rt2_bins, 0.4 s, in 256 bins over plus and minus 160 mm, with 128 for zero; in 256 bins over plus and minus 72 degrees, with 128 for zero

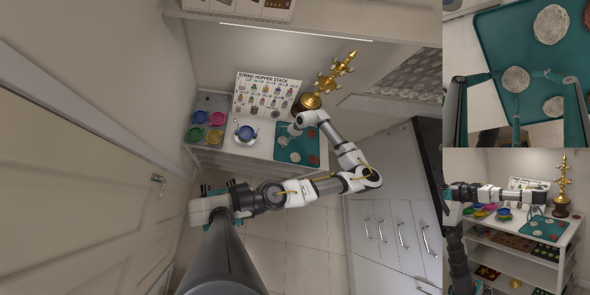R 372 -529 33, 0 0 -100, -90 -43 0, 81, tips 0 -47 200, 40 24 199, -41 24 199. Base. Camera 47 -21 1017, 33 -5 -94, -17 -99 -1

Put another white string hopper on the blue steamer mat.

0 129 129 122 128 128 128 136 128 128 128 128 128 128 128 128 128 128 128 128
